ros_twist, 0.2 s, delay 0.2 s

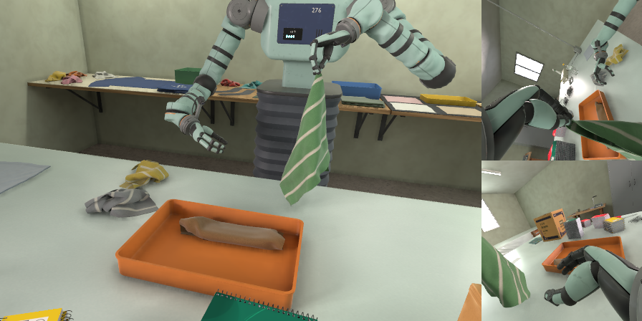R 438 -182 169, -11 90 -42, 99 12 0, 40, tips 13 13 105, 18 66 106, 3 66 106. L 417 65 393, 39 -10 -92, -40 88 -26, 0, tips 12 -37 105, 18 -40 105, 4 -38 105. Base. Camera 1283 77 470, -90 -22 -37, -25 97 3

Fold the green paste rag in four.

right_twist: {linear: {x: 0.015, y: 0.006, z: 0.002}, angular: {x: 0.01, y: -0.04, z: 0.07}}
right_gripper: {position: 0.040}
right_thumb: {thumb_x: 0.000, thumb_y: 0.000, thumb_z: 0.000}
right_index: {index_x: 0.000, index_y: 0.000, index_z: 0.000}
right_middle: {middle_x: 0.000, middle_y: 0.000, middle_z: 0.000}
left_twist: {linear: {x: -0.007, y: 0.008, z: 0.004}, angular: {x: 0.19, y: -0.12, z: -0.58}}
left_gripper: {position: 0.000}
left_thumb: {thumb_x: 0.000, thumb_y: 0.000, thumb_z: 0.000}
left_index: {index_x: 0.000, index_y: 0.000, index_z: 0.000}
left_middle: {middle_x: 0.000, middle_y: 0.000, middle_z: 0.000}
cmd_vel: {linear: {x: 0.000, y: 0.000}, angular: {z: 0.00}}
